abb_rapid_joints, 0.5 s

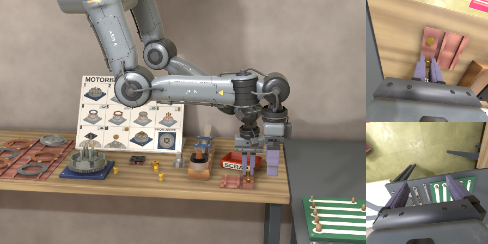R joints 12 0 0 83 0 -96 0, 505 -243 217, 0 0 -100, 0 100 0, 94. L joints 12 -1 -14 55 -5 -66 108, 449 158 38, 0 0 -100, -100 1 0, 14. Torso joints 752. Base. Camera 425 -1711 775, -10 95 -29, 99 11 0
T_ROB_R: MoveAbsJ [12.3,-0.1,-0.4,83.5,0.3,-95.8,0.2], vmax, fine, tool0;
T_ROB_R: g_MoveTo 94.0;
T_ROB_L: MoveAbsJ [11.8,-0.9,-13.6,54.7,-5.0,-66.1,107.6], vmax, fine, tool0;
T_ROB_L: g_MoveTo 14.2;
Set_torso [752.3];
Set_base [0.0,0.0,0.0];

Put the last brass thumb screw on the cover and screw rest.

T_ROB_L: MoveAbsJ [12.5,-1.1,-13.7,52.3,-4.6,-64.5,107.4], vmax, fine, tool0;
T_ROB_L: g_MoveTo 25.2;
Set_base [-0.1,0.1,0.0];
